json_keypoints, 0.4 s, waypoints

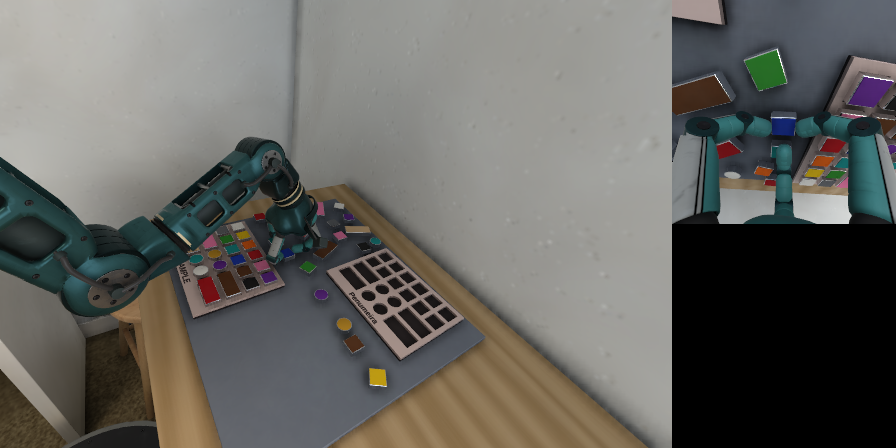R 498 157 17, -4 19 -98, -94 31 10, 28, tips 0 -24 137, 20 12 136, -17 10 135. Base. Camera 283 -324 476, 47 66 -58, 86 -50 12
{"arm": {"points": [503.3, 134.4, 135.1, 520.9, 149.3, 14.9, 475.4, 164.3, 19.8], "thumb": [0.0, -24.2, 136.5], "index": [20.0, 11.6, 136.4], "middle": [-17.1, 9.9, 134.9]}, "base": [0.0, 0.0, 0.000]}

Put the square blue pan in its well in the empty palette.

{"arm": {"points": [504.2, 134.2, 151.5, 514.7, 151.5, 32.1, 483.5, 161.9, 35.4], "thumb": [0.0, -20.4, 135.3], "index": [15.9, 9.3, 134.9], "middle": [-15.4, 9.1, 134.7]}, "base": [0.0, 0.0, -0.001]}
